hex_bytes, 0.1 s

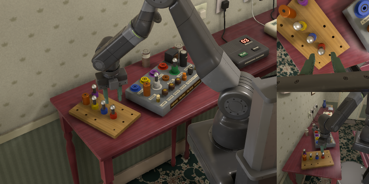R -130 1117 1341, 0 100 0, 96 0 29, 39. Camera 2025, -2 63 78, 100 3 0

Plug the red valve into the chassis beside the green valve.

7F77F5822800800800A49
